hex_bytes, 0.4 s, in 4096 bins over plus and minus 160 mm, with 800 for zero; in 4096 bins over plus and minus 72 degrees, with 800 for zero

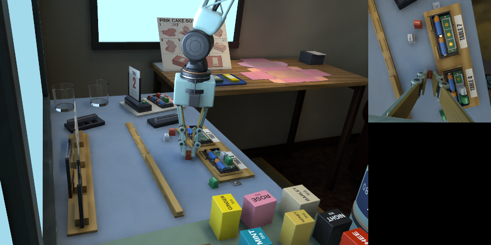R 50 503 919, 0 100 0, 100 0 -1, 15. Base. Camera 1402, 3 41 91, 100 -7 0

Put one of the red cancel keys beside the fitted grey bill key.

802911587801800776ED1800800800
